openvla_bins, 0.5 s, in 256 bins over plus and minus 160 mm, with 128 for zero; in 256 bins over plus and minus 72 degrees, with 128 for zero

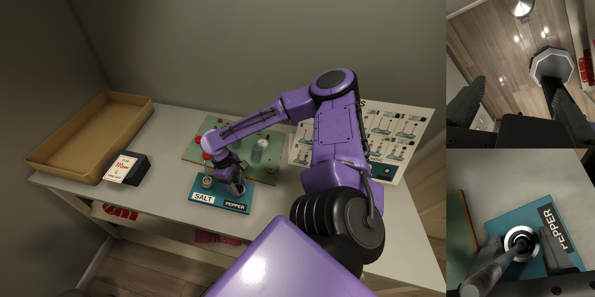R 57 137 702, 42 74 52, -47 67 -57, 50. L -531 257 76, 0 65 76, 73 -52 45, 94. Base. Head -43 50. Camera 683, 0 -65 -76

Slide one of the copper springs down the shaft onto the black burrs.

101 94 111 128 128 128 136 128 128 128 128 128 128 255 128 128 128 128 128
